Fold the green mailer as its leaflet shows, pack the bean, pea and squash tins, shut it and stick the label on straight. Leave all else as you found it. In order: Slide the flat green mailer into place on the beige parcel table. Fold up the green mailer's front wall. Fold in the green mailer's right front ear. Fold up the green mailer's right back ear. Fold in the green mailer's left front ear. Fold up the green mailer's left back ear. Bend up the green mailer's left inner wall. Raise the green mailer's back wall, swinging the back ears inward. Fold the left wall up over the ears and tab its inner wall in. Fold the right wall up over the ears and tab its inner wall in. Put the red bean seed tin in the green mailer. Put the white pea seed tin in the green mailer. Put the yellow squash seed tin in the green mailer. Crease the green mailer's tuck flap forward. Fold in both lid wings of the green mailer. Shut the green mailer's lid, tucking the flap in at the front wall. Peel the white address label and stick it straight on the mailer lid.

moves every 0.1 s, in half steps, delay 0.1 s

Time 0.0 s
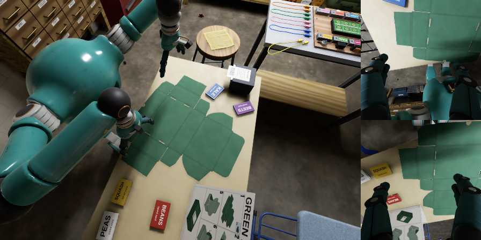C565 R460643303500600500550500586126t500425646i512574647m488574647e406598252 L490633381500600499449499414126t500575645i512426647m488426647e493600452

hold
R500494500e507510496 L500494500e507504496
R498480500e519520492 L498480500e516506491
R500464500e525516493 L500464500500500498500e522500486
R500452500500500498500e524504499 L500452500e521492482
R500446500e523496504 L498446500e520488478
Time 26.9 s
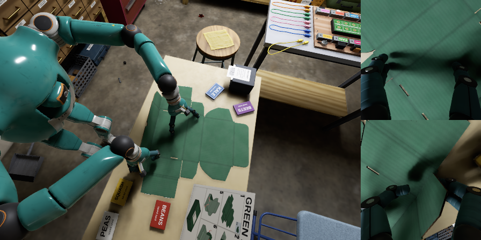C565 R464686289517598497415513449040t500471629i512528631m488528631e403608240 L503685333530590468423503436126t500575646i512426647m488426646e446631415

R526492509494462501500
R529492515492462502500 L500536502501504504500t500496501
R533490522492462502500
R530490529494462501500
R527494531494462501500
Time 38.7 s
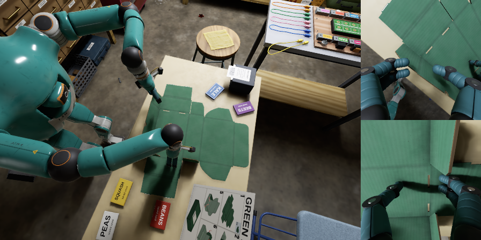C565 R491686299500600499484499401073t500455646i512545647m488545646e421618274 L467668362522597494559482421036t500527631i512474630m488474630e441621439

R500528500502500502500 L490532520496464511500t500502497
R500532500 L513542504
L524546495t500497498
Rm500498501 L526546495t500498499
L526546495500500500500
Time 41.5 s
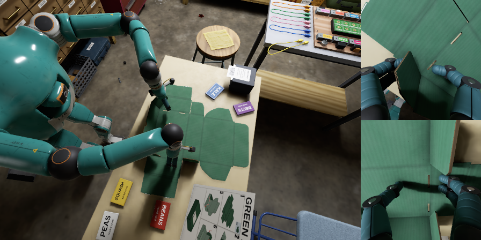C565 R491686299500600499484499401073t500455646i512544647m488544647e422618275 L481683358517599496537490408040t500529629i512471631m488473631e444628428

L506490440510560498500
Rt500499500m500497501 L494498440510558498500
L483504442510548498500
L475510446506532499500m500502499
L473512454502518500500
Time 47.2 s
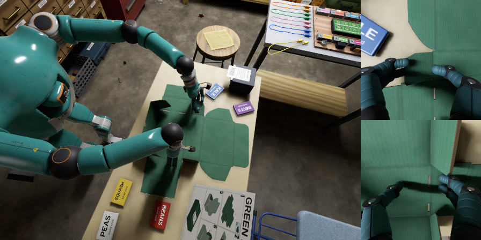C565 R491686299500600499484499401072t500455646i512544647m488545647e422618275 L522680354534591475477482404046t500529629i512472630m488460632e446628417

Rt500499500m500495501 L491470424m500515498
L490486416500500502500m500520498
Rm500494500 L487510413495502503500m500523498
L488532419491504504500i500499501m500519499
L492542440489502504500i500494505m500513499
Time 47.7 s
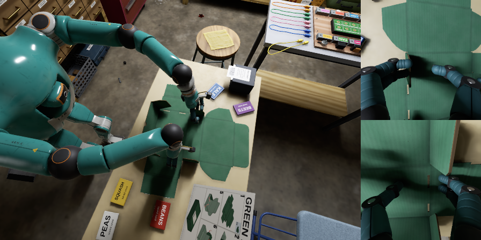C565 R491686299500600499484499401073t500453645i512543646m488544646e422618275 L519675335533591475476483404036t500529629i512475629m488477629e446625402

Rm500496501 L494536450488502502500i500497502
L495536462490504502500m500502500
Ri500500501 L499534474m500498501
Rt500501501 L503530483496500501500m500496502
L502528487498500500500m500494502
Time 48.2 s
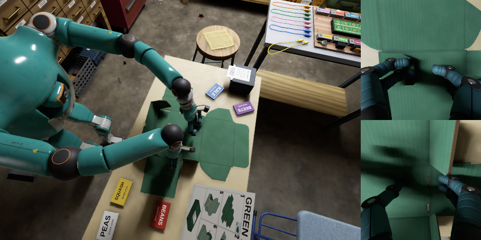C565 R491686299500600499484499401073t500454645i512543646m488544646e422618274 L517684326531589468475476406035t500529629i512472631m488481629e445630396

Ri500500501 L504514497m500494502
L505492507502500500500m500493502
L509474523504498499500m500493502
L511456537508496498500m500494501
Ri500501500 L512458551510496500500m500495500
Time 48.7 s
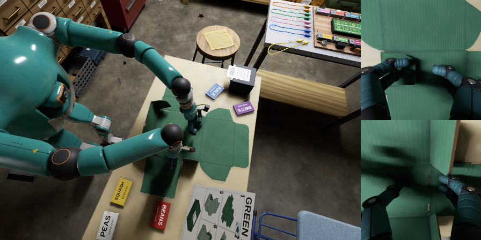C565 R491686299500600499484499401073t500455646i512544647m488545646e422618274 L518679330533590471476478405039t500529629i512472631m488473631e446627399

Rm500495501 L514472560512496500500m500498500
L503488565510496500500m500501499
L479496557506498499500
Ri500501501 L451502550504498499500
L430502546
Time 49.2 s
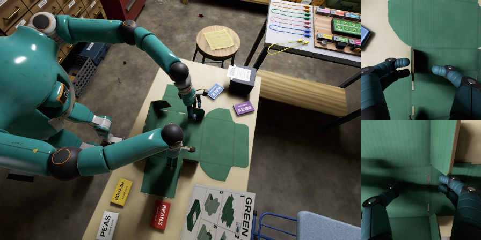C565 R491686299500600499484499401073t500455646i512544646m488545646e422618274 L514674346535591479478486403040t500529629i512472631m488472630e446624416

L438508559502498500500
L468520584504498497500
L490532602505498497500
Rm500495502 L497534609507498496500
L499532606507498496500
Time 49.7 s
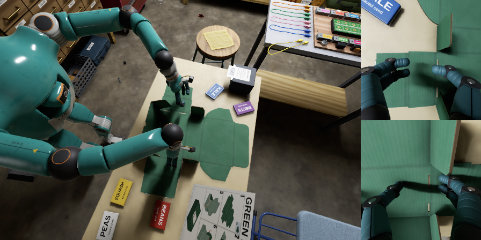C565 R491686299500600499484499401073t500455646i512544647m488545646e422618274 L504679369538591483480490403040t500529629i512472631m488472630e440625441

L498532602505498497500
L500534582504498497500
Rt500500499m500494501 L501536547504498499500
L502536518
Ri500501500 L503530504
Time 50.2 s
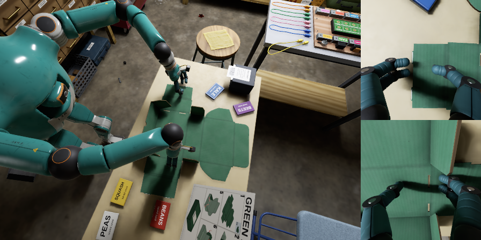C565 R491686299500600498484498401073t500455645i512544647m488545647e422618275 L503687387541590487481494402040t500529629i512472631m488472630e433626452

L504520501
Rt500500501
Lm500499502
hold
Rm500494501 Lm500498503
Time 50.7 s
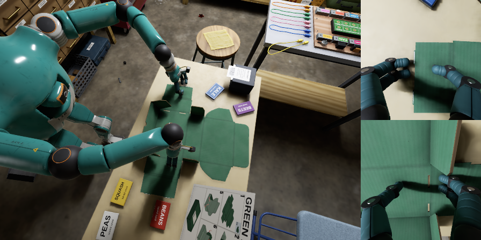C565 R491686299500600498484498401073t500455645i512544647m488545647e422618275 L503689387541590487481495402039t500529629i512472631m488473629e433627452

L503510493m500498504
Rt500500501 L505510485
Ri500502500 L506510476m500498504
L503510473
L499512474
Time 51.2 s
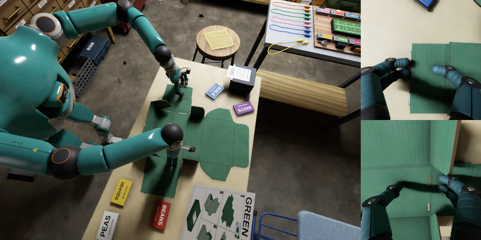C565 R491686299500600499484499401073t500455646i512544647m488545647e422618275 L504688384541590488482495402040t500529629i512472631m488471630e435627450

L499512476m500499503
L499510476498502500500m500502503
L500504482
L501494484m500508501
L503482483m500510500
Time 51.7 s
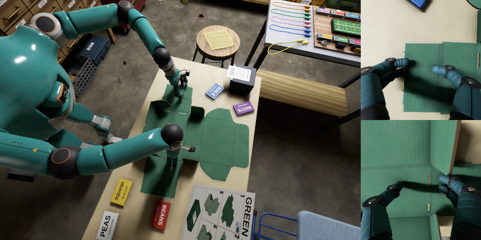C565 R491686299500600499484499401073t500455646i512544647m488545647e422618275 L503687382541591488481496402044t500529629i512472631m488464633e436627449

Rt500499500 L502468479m500513498
Rm500493500 L499458472494502501500m500515496
L495456462490504502500m500518495
L491458453486506503500m500521493
L486454462m500524492
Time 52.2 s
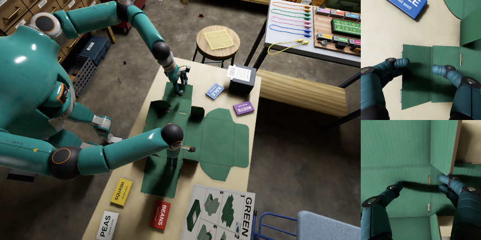C565 R491686299500600499484499401073t500455645i512545646m488545646e422618274 L502676378540590484480491402046t500529629i512472631m488459635e436623448

Rm500492501 L481448485498502502500m500527491
L473454485506498501500m500512495
Ri500502501 L460472451509494502500m500495501
L450494414509494504500m500490503e532490435
L450502404509496504500m500492503
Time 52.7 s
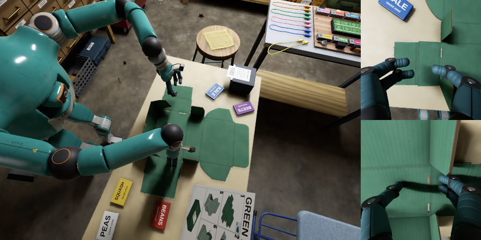C565 R491686299500600499484499401073t500454645i512544646m488544646e422618274 L492667366539591488481495402037t500529629i512472631m488477629e440619441

L459504418509498504500
Rt500500501 L473504444507498503500m500498501
L486504470
Rm500493502 L496504489500500502500
Ri500503501
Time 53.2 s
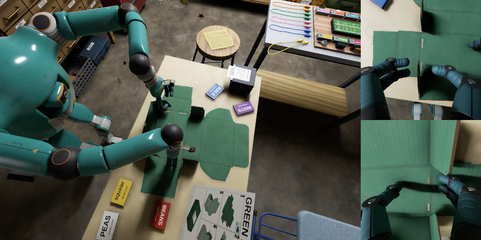C565 R491686299500600499484499401073t500454646i512544646m488545646e422618274 L485667353537593493483499401040t500529629i512472631m488473631e444618429

hold
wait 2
L504504499
Rm500492501
L504506499
Rt500499500
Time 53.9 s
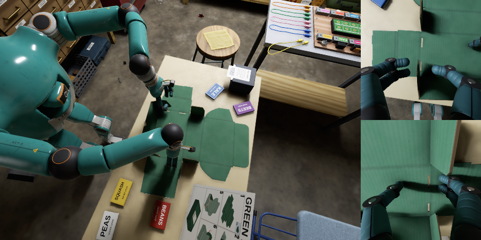C565 R491686299500600499484499401073t500455646i512544647m488545647e422618275 L485667353537593493483499401040t500529629i512472631m488473631e444618429

hold
hold
Rm500492500 L508500511501504506500
Ri500503500 L514498528502512512500
L521494553504522520500
L527496574505530527500
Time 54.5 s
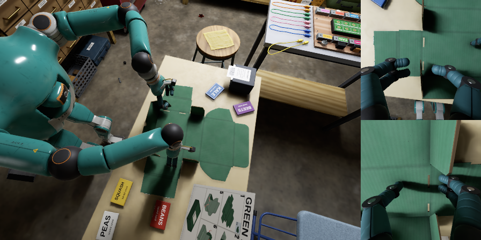C565 R491686299500600499484499401073t500454645i512544647m488544647e422618274 L486667357531595492477499403040t500529629i512472631m488473631e443618434

L531516586503534534500
L531538586501536535500
L531556584500536533500
L530564578498534529500
L526566570497532527500
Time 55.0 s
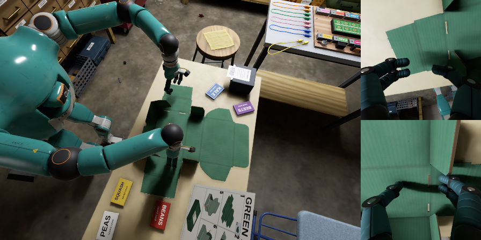C565 R491686299500600499484499401073t500454645i512544646m488544646e422618274 L492675380499599488450489414040t500529629i512472631m488473631e440622440

L522562559498528523500
L515552536501518514500
L509540515
Rt500500501i500504500 L505528503
L504520499
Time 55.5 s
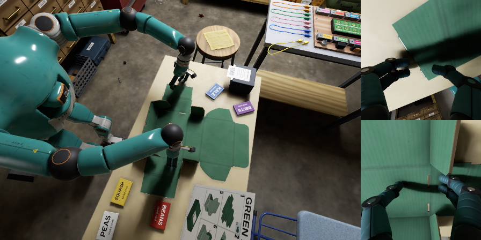C565 R491686299500600499484499401073t500454645i512544646m488544646e422618274 L495687390484598488438480424040t500529629i512472631m488473631e441627436

Rm500493501 L504512499
Ri500504501
Ri500503501
Rt500501500
L502506498
Rm500492501 L499506494
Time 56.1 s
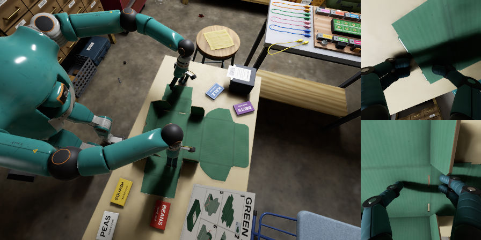C565 R491686299500600499484499401073t500455646i512546647m488545646e422618274 L495689391485598488438481424039t500529629i512473630m488473631e441628437

Ri500501501 L494506489
L491506484
Rt500499500 L488506482
L489506484i500500501
L491506485498500500500
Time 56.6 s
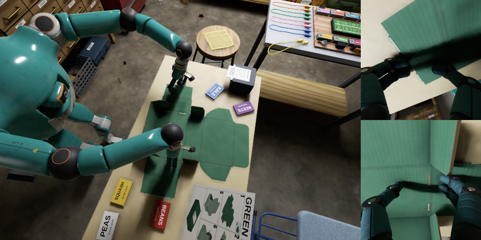C565 R491686299500600499484499401073t500455645i512545647m488545647e422618274 L493689388485598488438481423040t500529629i512470630m488473631e441628437

Ri500501500 L493504487491502496500i500503501
Ri500500501 L496502491483502487500i500505501
L496500493478500480500i500507501
Ri500500501 L498498492473498477500i500508500
Ri500499500m500492501 L500496492473498475500i500510499
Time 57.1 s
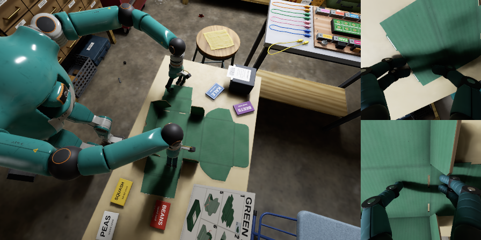C565 R491686299500600498484498401073t500454645i512545647m488545647e422618274 L492688387497597477437480425042t500529629i512466632m488473631e437628446

Rt500500501 L500496490473496475500i500511498
L502496487473492475500i500511498
L501496485477488476500i500512497
L503498483484478483500i500512497
L504500481489470488500i500513496
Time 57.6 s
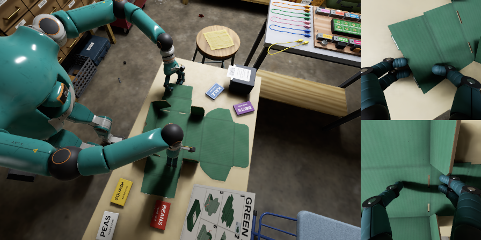C565 R491686299500600499484499401073t500454646i512545647m488544647e422618274 L493687386524588458442479422041t500529629i512469632m488472631e426629462

Ri500498500 L504502481492466491500
Rm500492501 L504502481495466493500i500512497
L506502480497466495500i500512497
L506502480497464495500i500512497e508502490
Rt500501500 L508502480497464496500i500512497
